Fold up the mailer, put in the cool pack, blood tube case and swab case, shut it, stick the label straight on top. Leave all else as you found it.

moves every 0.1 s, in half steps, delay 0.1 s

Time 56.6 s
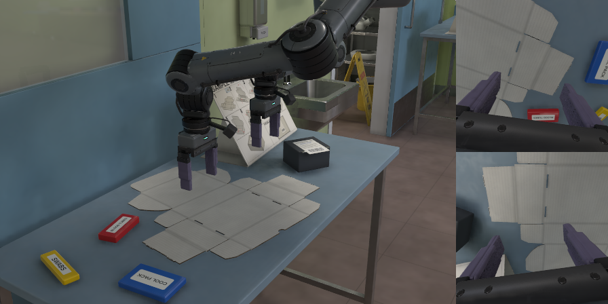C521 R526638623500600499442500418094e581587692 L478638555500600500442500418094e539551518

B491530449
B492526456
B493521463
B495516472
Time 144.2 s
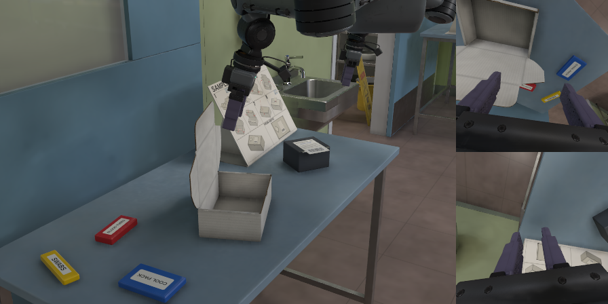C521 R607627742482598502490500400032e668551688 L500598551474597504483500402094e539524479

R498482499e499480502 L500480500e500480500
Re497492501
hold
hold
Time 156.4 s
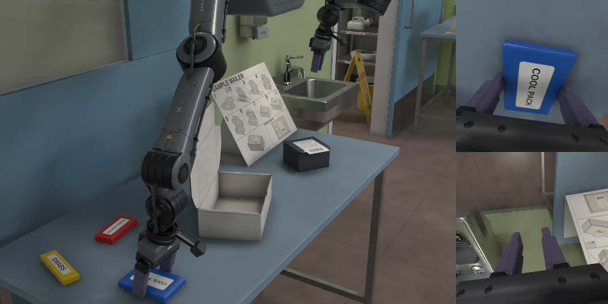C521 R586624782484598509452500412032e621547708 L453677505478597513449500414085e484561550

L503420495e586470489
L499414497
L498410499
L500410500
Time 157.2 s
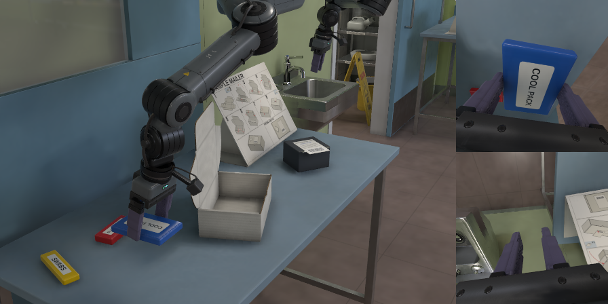C521 R586624782484598509452500412032e621547708 L453639504478597513449500414085e513543545

L499428502e517436486
L499464502
hold
hold
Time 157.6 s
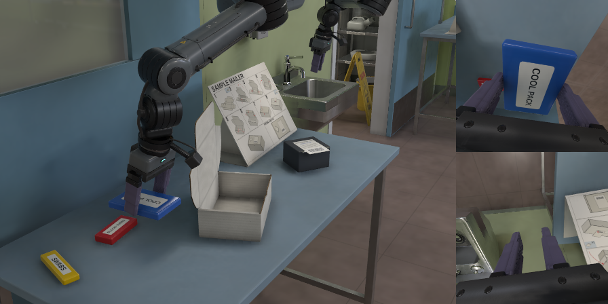C521 R586624782484598509452500412032e621547708 L453627505478597513449500414085e518530542

hold
hold
L499498497
L498494495500498500500
L496492494500496500500e496486494
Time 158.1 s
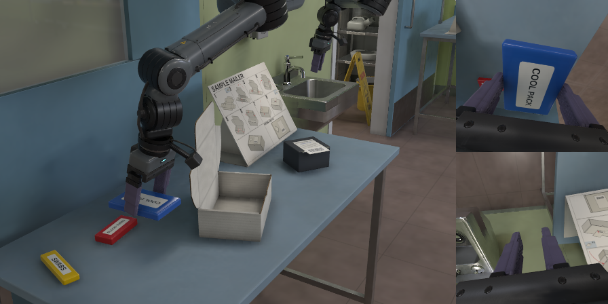C521 R586624782484598509452500412032e621547708 L453627504477597513450500414085e518531542

L495490491500494500500e496476494
L494486489500492500500e494474493
L492484488500492500500e491472491
L490482489500492500500e491470491
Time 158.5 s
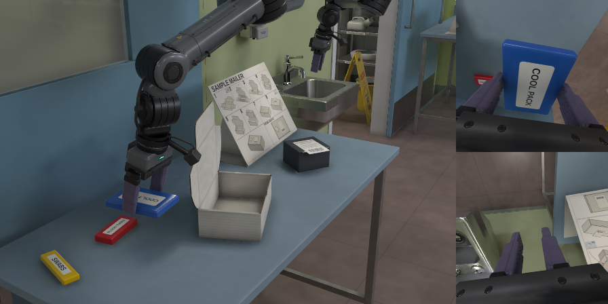C521 R586624782484598509452500412032e621547708 L452625502477597512454500411085e516526541

L489480490500490500500e491462491
L487480490500488500500e488456492
L489478490500488500500e488456492
L487478494500490500500e485452491
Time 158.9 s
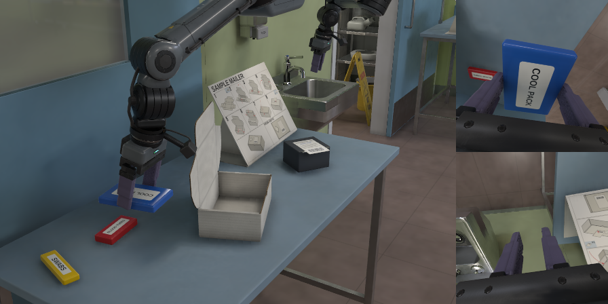C521 R586624782484598509452500412032e621547708 L450621500476597510461500408085e514518539

L486478498500488500500e481444493
L485480500500488500500e478444494
L483480499499492502500e471444496
L480478500499494502500e470444497
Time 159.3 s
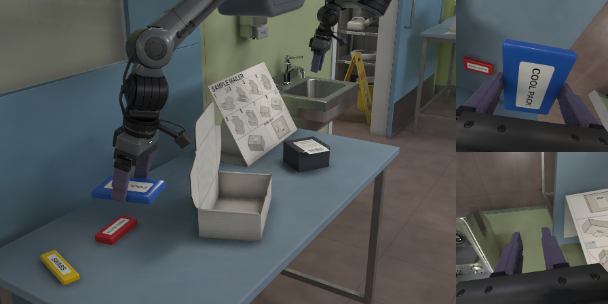C521 R586624782484598509452500412032e621547708 L446616500476597508469500405085e510507537

L476476500e461450498
L472476498e448450498
L466476497500504500500e438448500
L461478499500508500500e436458501
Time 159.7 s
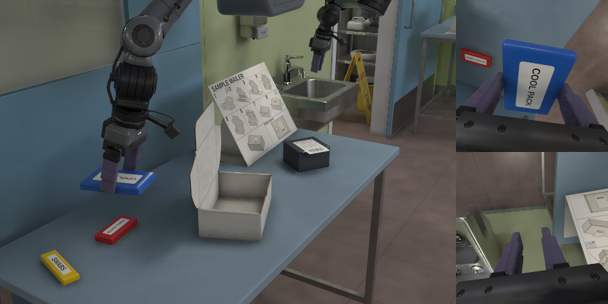C521 R586624782484598509452500412032e621547708 L441611499475597507471500404085e501495537

L455482501500512500500e432466504
L455488508500514500500e429470507
L458496516500516500500e430474509
L463504523500516500500e431482510
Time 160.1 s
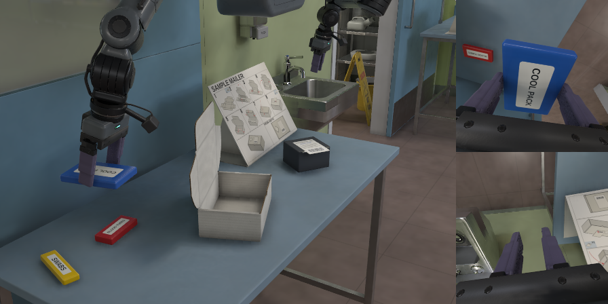C521 R586624782484598509452500412032e621547708 L431608501476597510462500408085e486487538

L468512527499516502500e433488511
L478520529499516502500e435494512
L489528528500514500500e437502513
L500534524500512500500e440512512
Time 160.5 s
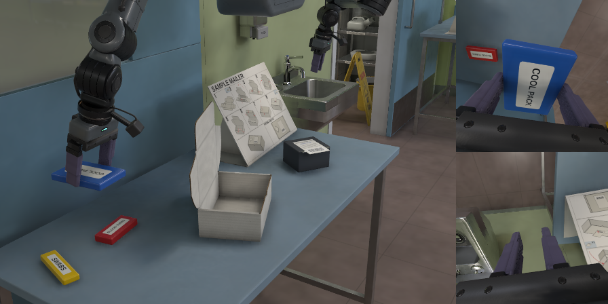C521 R586624782484598509452500412032e621547708 L425612507477597512451500413085e470484540

L508538517500510500500e440522510
L517540510502508501500e446532508
L526538505500508500500e453536507
L535536501e460538506
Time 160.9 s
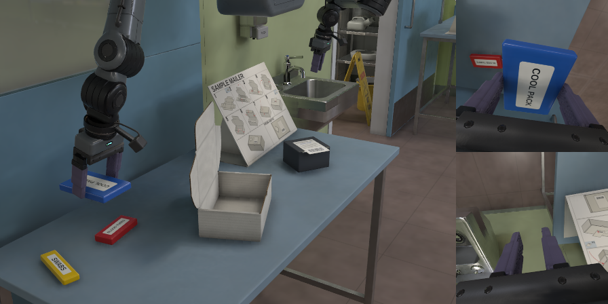C521 R586624782484598509452500412032e621547708 L428621510478597515445500417085e457488543

L538534498500502500500e467540505
L542530500e474540503
L545526499e479538503
L546522497e487538500
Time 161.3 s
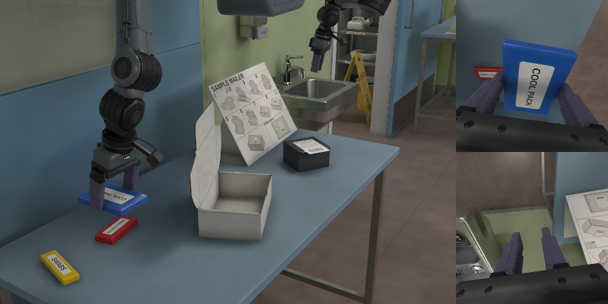C521 R586624782484598509452500412032e621547708 L436628510479597515443500418085e450497544

L549520498500498500500e488536501
L549516498500496500500e496532498
L552510498500496500500e496528500
L551506499500496500500
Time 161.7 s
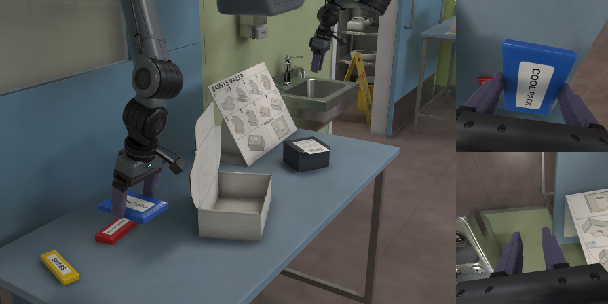C521 R586623782484598509452500412032e621547708 L447632510479597515445500417085e447505544

L551504499500494500500
L547500498500494500500
L546500497500494500500
L544496496500494500500
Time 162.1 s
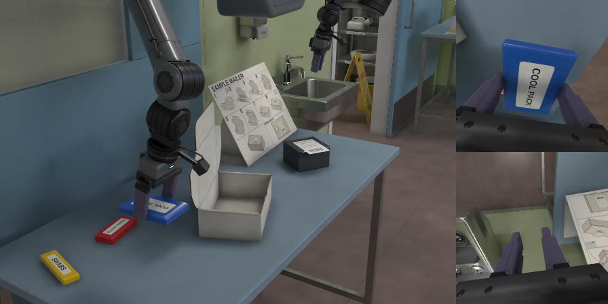C521 R586623782484598509452500412032e621547708 L458633509478597513448500414085e448510543

L538496498500494500500
L535494496500494500500
L529494498500496500500
L523494497500496500500
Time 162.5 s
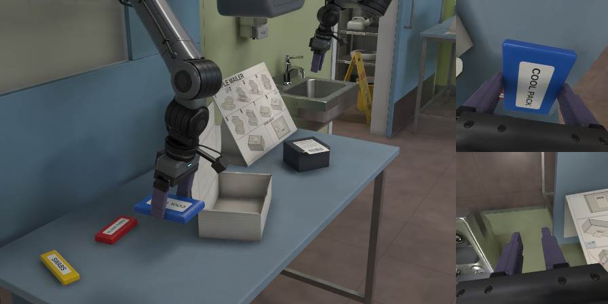C521 R586624782484598509452500412032e621547708 L467632509477597512452500412085e449513543

L516496499
L512496499500498500500
L507498499
hold
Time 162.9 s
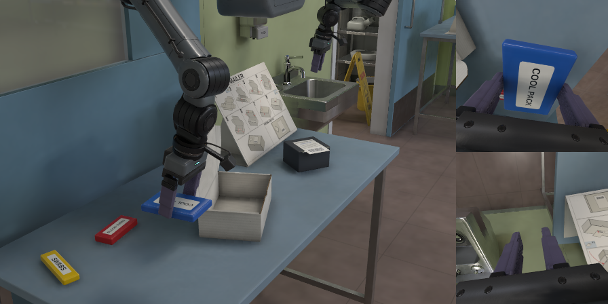C521 R586624782484598509452500412032e621547708 L470631509477597512454500411085e450515542

hold
hold
B494502496
B482507488
B470512481
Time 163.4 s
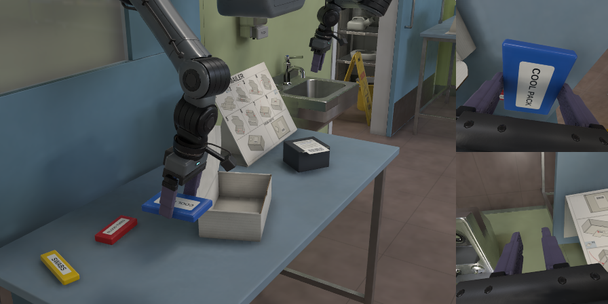C521 R587623782484598509451500413032e622547707 L470631509477597512454500411085e450515542

B466513479
B473510483
hold
L496500505
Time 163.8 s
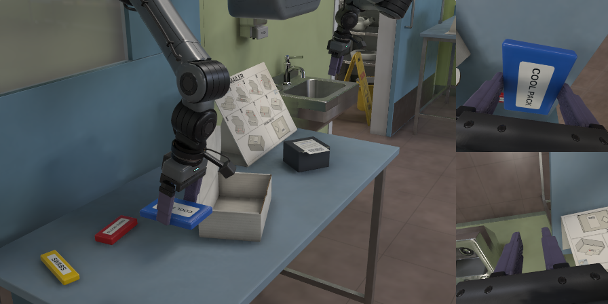C521 R603624766485598510447500416032e632547691 L470631500478597513449500414085e452515536

hold
hold
hold
hold
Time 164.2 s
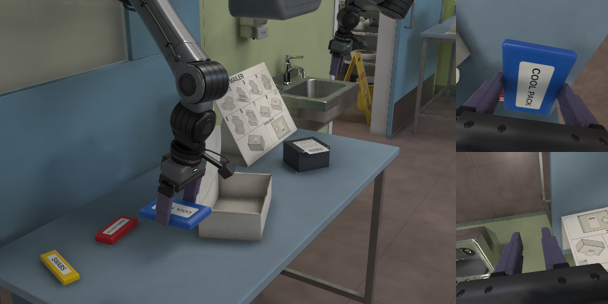C521 R602624767484598510446500416032e633547691 L470631501478597513449500414085e452515536

hold
hold
L535508529500494500500
L568516558500490500500
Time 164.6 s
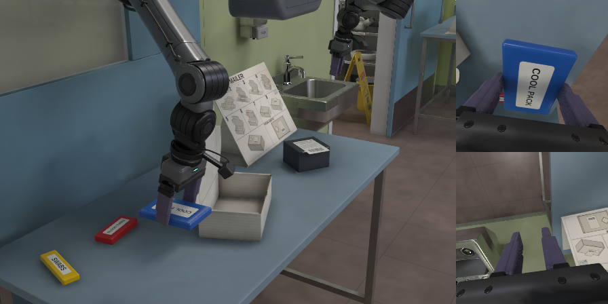C521 R602624767484598510446500416032e633547691 L470631501478597513449500414085e452515536

L584520570500488500500
L582518566500488500500
L578518569500488500500
L576520575503488499500
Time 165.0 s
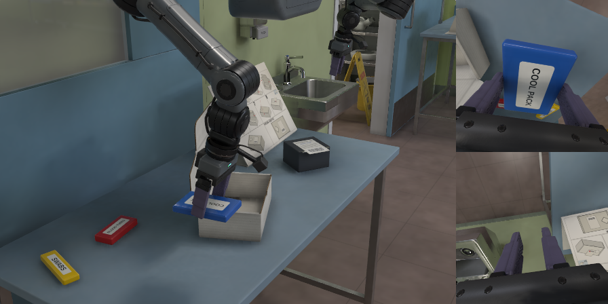C521 R602624767484598510446500416032e633547691 L488636517477597511457500410085e454520535

L563520582503488499500
L549520589500488500500
L532522597500488500500
L517522602500488500500
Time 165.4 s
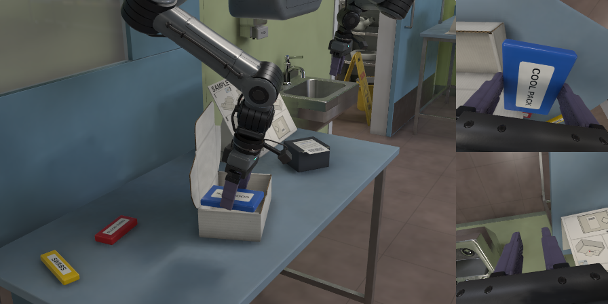C521 R602624767484598510446500416032e633547691 L501640535476597509466500406085e459529534

L502520605500488500500
L496518604502488501500
L496518604502488501500e506544511
L495524601500488500500
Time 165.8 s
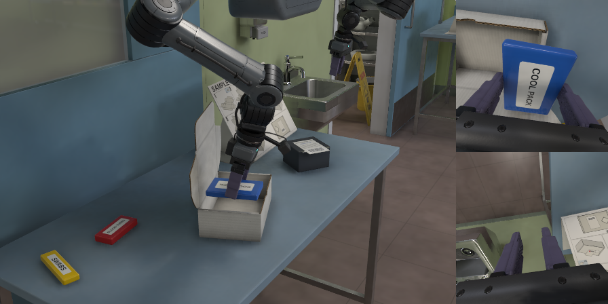C521 R602624767484598510446500416032e632547691 L501645558475597507475500403085e461536535

L494548579500490500500
L498566547
L499546522
L499514506
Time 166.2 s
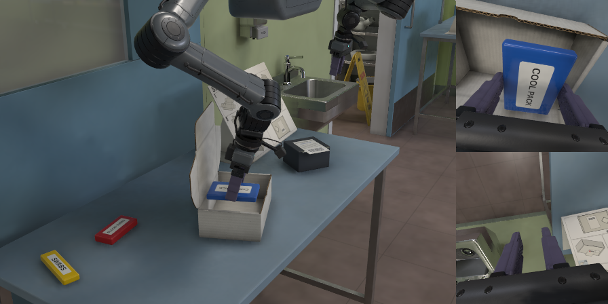C521 R602624767484598510446500416032e632547691 L501656573474596505480500402085e464548539

hold
L498498499500498500500
L500498500
L500504500
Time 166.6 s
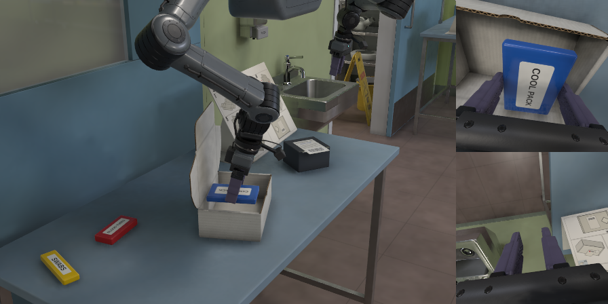C521 R602624767484598510446500416032e632547691 L500656574475597505481500402085e464549539

L501532498
L500562500
L501574503
L500570500
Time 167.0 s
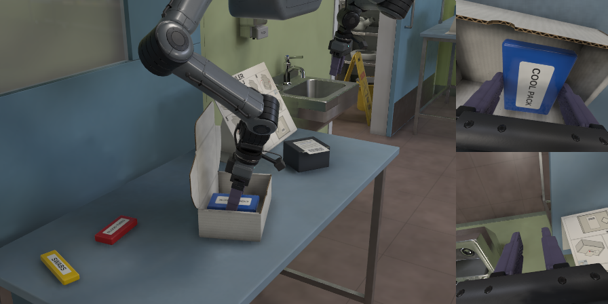C521 R602624767484598510446500416032e632547691 L501666573474596505481500402085e465553541

L501552498
L500532500e500520513
L500514500
hold
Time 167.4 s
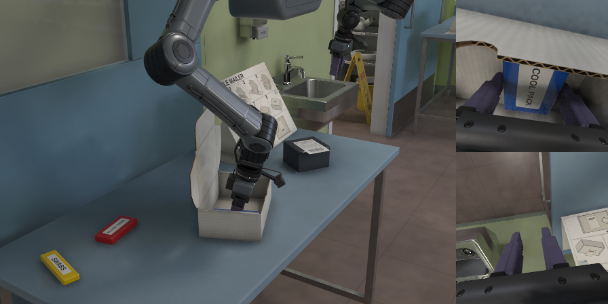C521 R602624767484598510446500416032e633547691 L501676574474597505481500402085e467559544

hold
L501498498500500500510
L500500500500500500508
hold
L500498500
hold
